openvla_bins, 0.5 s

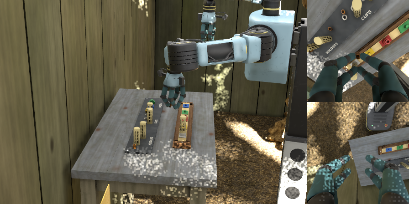R 268 -311 2096, -1 94 35, -31 33 -89, 34, tips 19 -25 131, 19 25 131, -19 25 131, -19 -25 131. L 80 9 1707, -2 94 35, 74 -22 64, 7, tips 19 11 131, 19 -12 131, -19 -7 131, -19 5 131. Base. Camera 734, 1 -94 -35

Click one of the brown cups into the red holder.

128 128 129 128 128 128 77 128 128 128 128 128 128 128 128 128 128 128 128 166 136 188 130 128 128 0 128 128 128 128 128 128 128 128 128 128 128 128 128 128 128
